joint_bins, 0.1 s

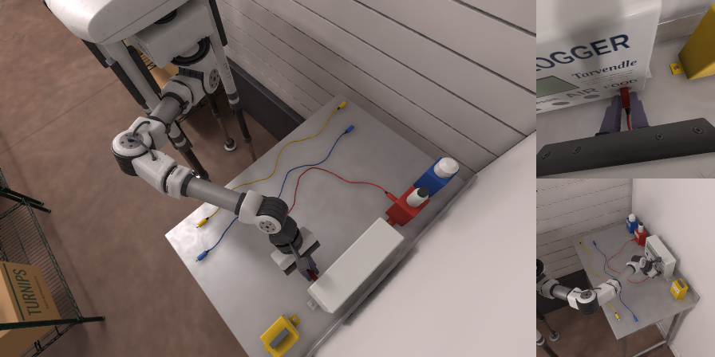R joints 64 106 -98 93 -99 50 41, 895 -177 51, 62 -5 -78, -5 -100 1, 15. Torso joints 581. Base. Camera 920 -255 803, -37 23 -90, 69 72 -10

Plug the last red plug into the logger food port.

128 128 128 128 128 128 128 86 128 128 128 128
